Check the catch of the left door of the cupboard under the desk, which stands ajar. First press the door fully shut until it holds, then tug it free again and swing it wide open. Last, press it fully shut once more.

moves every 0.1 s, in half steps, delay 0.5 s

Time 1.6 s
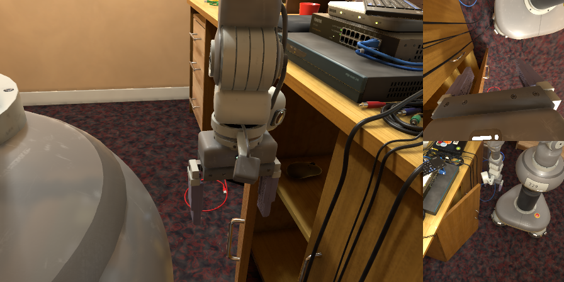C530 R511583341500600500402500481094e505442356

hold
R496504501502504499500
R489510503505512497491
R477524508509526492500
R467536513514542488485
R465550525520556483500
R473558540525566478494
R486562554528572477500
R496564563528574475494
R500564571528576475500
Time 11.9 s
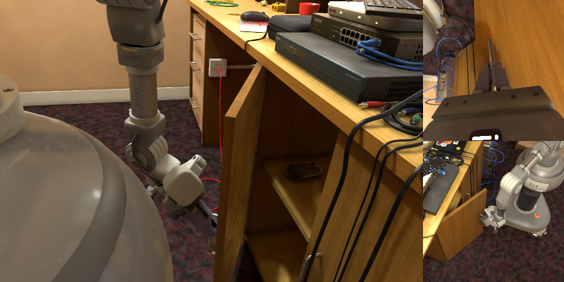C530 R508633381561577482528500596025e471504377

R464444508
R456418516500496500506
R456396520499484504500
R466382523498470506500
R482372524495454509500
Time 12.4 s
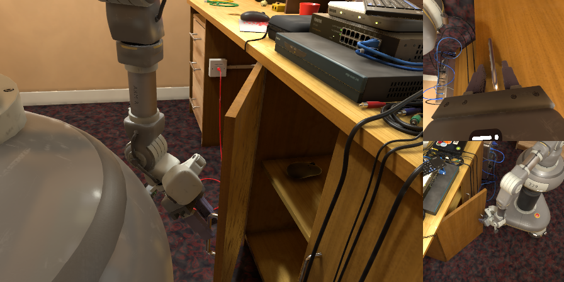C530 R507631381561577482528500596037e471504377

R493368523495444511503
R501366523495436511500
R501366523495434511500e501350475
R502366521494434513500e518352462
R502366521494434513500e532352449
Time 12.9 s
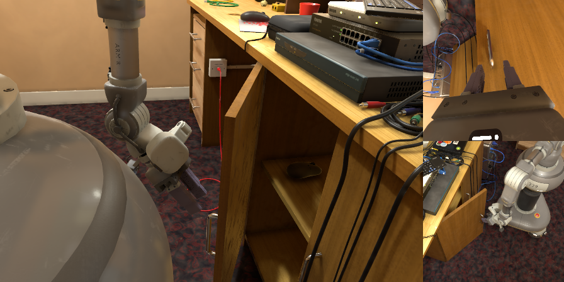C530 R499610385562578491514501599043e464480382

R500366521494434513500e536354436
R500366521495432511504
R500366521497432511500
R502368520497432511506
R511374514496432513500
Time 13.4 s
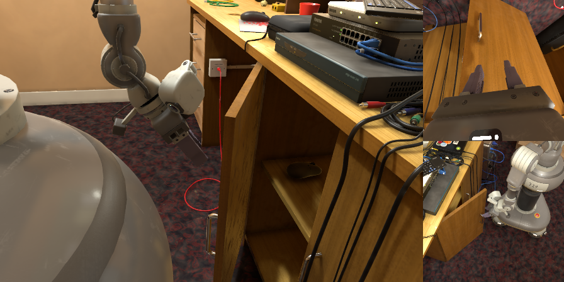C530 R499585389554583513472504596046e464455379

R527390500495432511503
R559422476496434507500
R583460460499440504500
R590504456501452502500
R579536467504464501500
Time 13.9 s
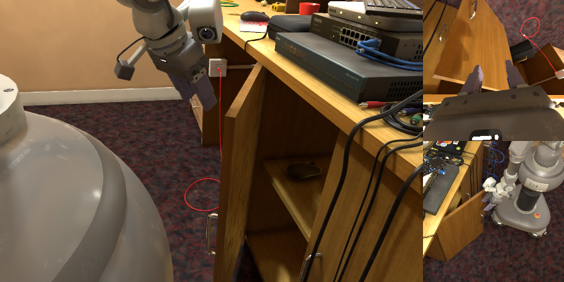C530 R499557394536588532430502571052e471425363

R554560487504478501500
R533570502504488499500
R516572511
R509566513504500499500
R504554514
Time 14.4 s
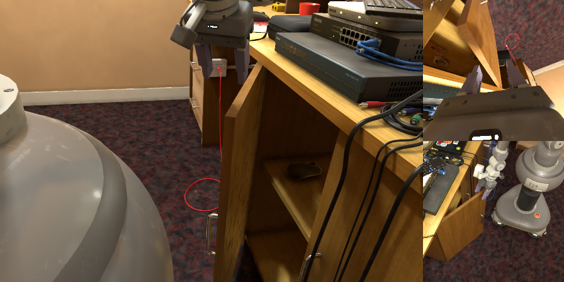C530 R512546388516590541406500535055e492413340

R503540509
R502522507
R499510502501500498500
hold
hold
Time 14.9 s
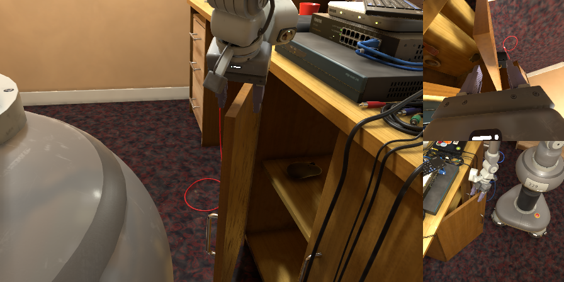C530 R518560389513589544404500528055e508426340

hold
R500498500500500500460
R500500500500500500460
R500500500500500500460
hold
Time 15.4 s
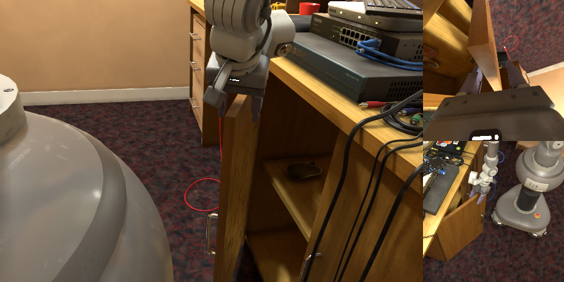C530 R518564390513588545404500528055e510431343

hold
R501498498500500500464
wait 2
R498498499
R491498503500502500500
R479498506500508500500e485498514
R456498516500516500500e459496538
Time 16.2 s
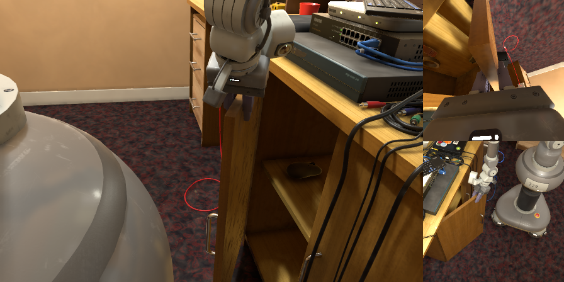C530 R518564390514588545404500529023e510431343

R432498525500526500500
R411498538500534500500
R400498549500540500500
R397498557500544500500
R397498565500544500500
R401500573498546499500
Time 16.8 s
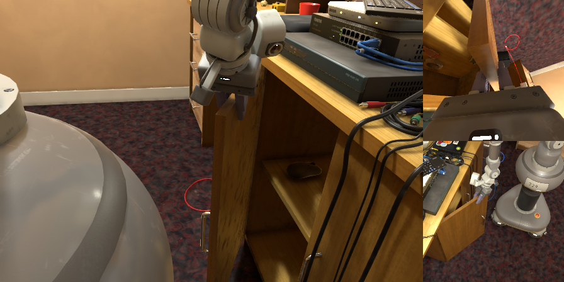C530 R514564392517588544406500535023e507430346

R405500578498546499500
R416500579500542500500e319520539
R426498578500538500500e339528527
R435498578502536501500e399530518
R436498587502538501500e465534519
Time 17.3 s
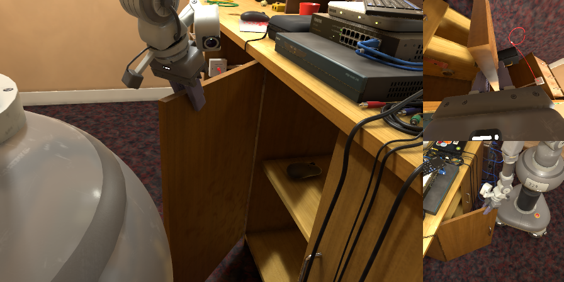C530 R494564402529588537421500562023e481430363

R438498596502540501500
R442498602499542502500
R447498605499542502500
R457498602501540504500
R465498594501536504500
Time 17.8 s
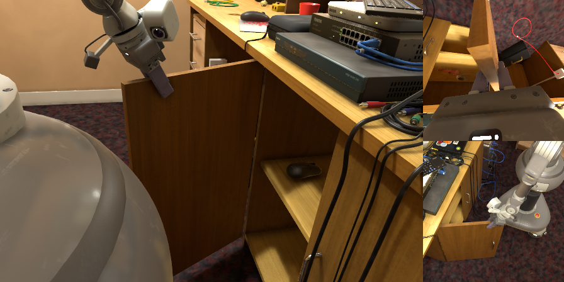C530 R477564419539588527444500583023e447434371

R474500572501528502500
R483498549501518502500
R489498524
R493498510
hold
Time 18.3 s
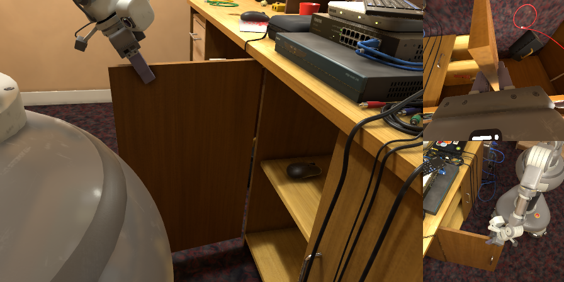C530 R467564440546588512473501596023e450447377

hold
hold
R495498496
R498498487500494500500
R502498471500488500500
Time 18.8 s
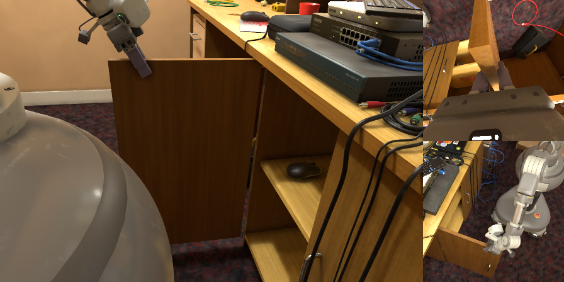C530 R464564448546588507484500599023e450458381

R510498445500478500500
R520498418500466500500e495418474
R533498397500458500500
R544498388498452499500
R554498389499450498500
R559498393501452498500e438444469
R560498405498456499500e451460477
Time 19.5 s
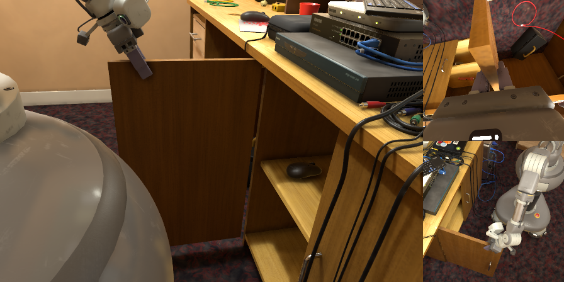C530 R465564445546588510479500598023e451454379

R558500419496464501500e513468483
R554500433494468500500e581470487
R551500440498470501500
R566500434498464501500
R583500427499458502500
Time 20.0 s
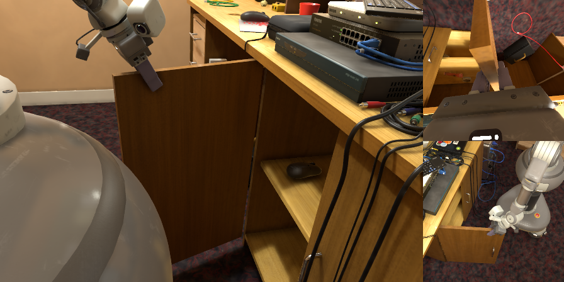C530 R473564424541588525450499587023e446437372

R598500423499452502500
R607500428500450500500
R611500437500450500500
R615500443500450500500
R616500454498452499500
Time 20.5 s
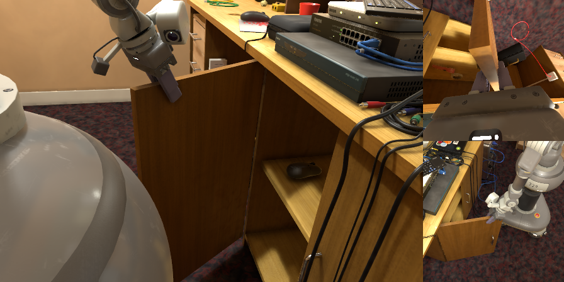C530 R485564410535588533431500573023e459431369

R609500464500454500500
R587500474500464500500
R563500486500474500500
R533500493
hold
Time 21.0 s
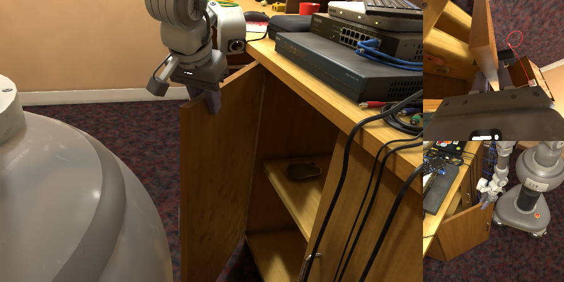C530 R506564395522588542411500545023e494430355

hold
hold
R500500500
hold
hold
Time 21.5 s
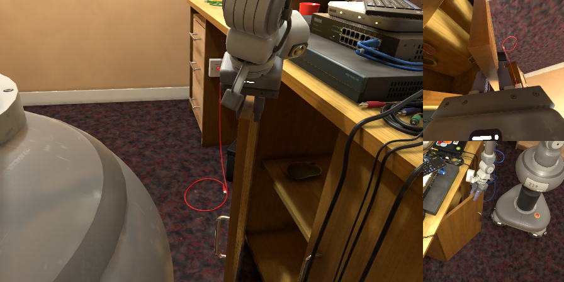C530 R523564389511588546403500522023e514432338

hold
R498500501500500500524
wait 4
R499488498500502500500
R498472499500504500500
R498442499500510500500
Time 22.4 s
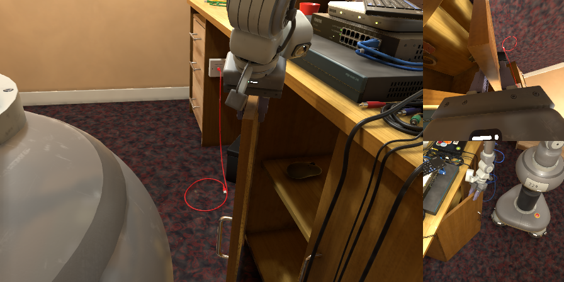C530 R523564390510588546402500522046e514432338

R496414499500518500484
R475410501502528501500
R448426501502538499467
R422464502502544499500
R413500499503548497461
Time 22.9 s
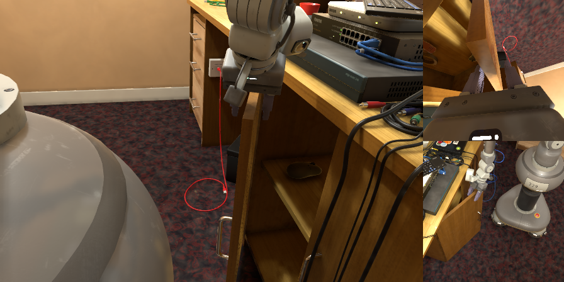C530 R523562389511588546403500523047e514430338

R428542491503550497500
R451576483503550497485
R480600477504548495500
R500608473504544495500e508608584
R522588475501534496500e526590554
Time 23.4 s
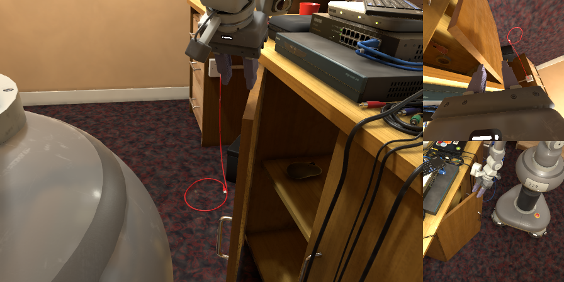C530 R514548389522587544411499545026e497416340

R539558476501522498500e535560521
R551526482
R553508485501504498500
R554500487503502497500
R552498486503504497500
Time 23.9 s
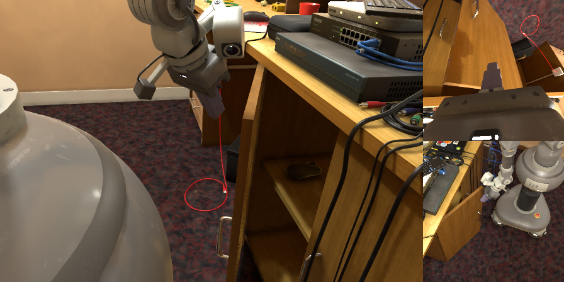C530 R507565386538585536432500573000e487428359

R554498487504506495500
R554498487504508495500
R553498489504512495500
R555498490504514493500
R555498490504516493500
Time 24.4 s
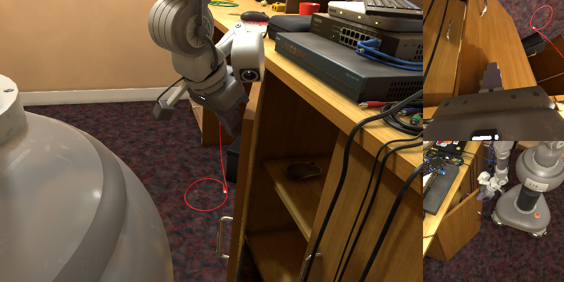C530 R517570382542584534437500578000e494436360

R557498492504516493500
R556498494504518493500
R556498494504518493500
R556498496505516491500
R555498498504516493500
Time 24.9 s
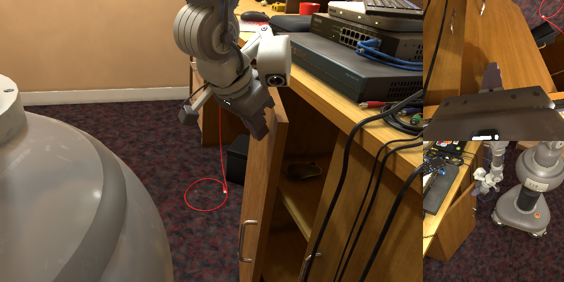C530 R529570380548582533443500582000e499437357

R554498500504516493500
R554496502502514492500
R550496500502512492500e511512499
R543496503502510494500
R529498500501508496500
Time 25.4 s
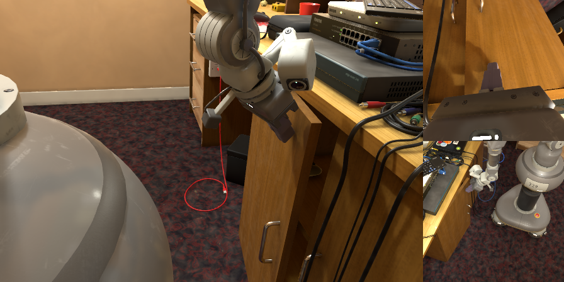C530 R541569379555578529454500589000e502439357

R516500501
hold
hold
R499496498500500500512
R481492494499498504540
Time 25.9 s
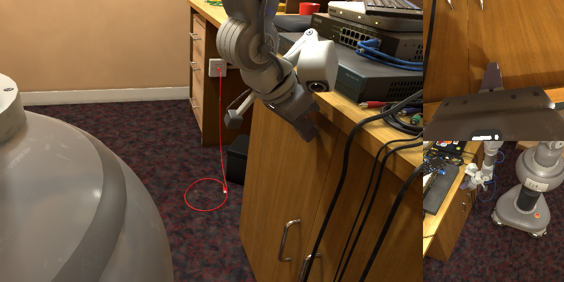C530 R551569379561575525462500593000e503442357

R449484489497494510540
R413476482493492515540
R393472480492490519540
R389472479490490520540
R410476481493490517540
R434482489494492513528
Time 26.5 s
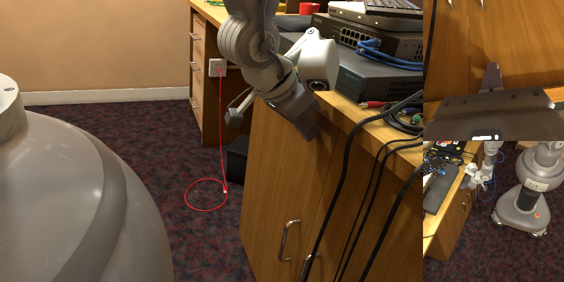C530 R550568378561576524463500593000e503441357

R464492493
R484496497
hold
hold
hold
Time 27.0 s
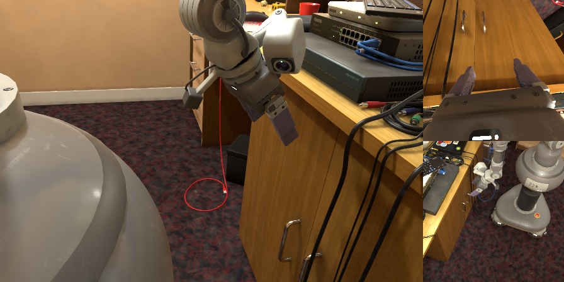C530 R530563375550583524457500590093e496431355

hold
hold
hold
hold
hold
